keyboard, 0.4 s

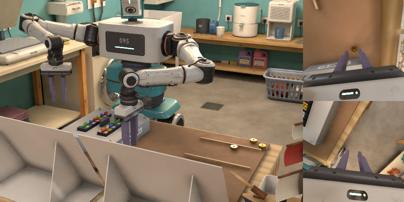R -421 637 1794, 0 100 0, -100 0 3, 36. L -82 686 1422, 0 100 1, -50 1 -87, 42. Base. Camera 749, 0 34 94, 100 1 0

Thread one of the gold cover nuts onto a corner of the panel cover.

L> d3 f13 s4 q2
